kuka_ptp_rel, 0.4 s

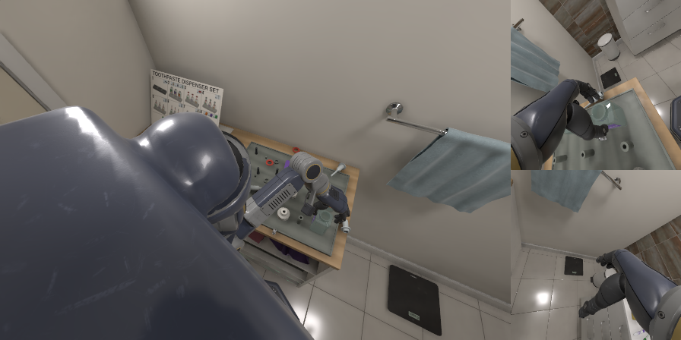R joints 50 34 -13 117 35 -115 -17, 412 -361 289, 0 0 -100, 100 9 0, 96, tips 15 -12 123, 21 106 124, 4 106 125, -13 107 122, -28 104 102. L joints 64 6 -59 110 34 -88 -46, 408 153 118, 0 0 -100, -66 75 0, 56, tips 15 -11 124, 24 -82 126, 6 -83 126, -10 -40 66, -22 -39 59. Torso joints 667. Base. Head 58 53. Camera 72 62 720, 32 50 -80, 85 -53 0

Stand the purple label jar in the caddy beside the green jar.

L: GRIP(17.4)
L: SET_thumb({thumb_x 0.0, thumb_y -16.4, thumb_z 0.3})
L: SET_index({index_x -0.2, index_y 18.0, index_z 0.1})
L: SET_middle({middle_x 0.0, middle_y 16.9, middle_z 0.1})
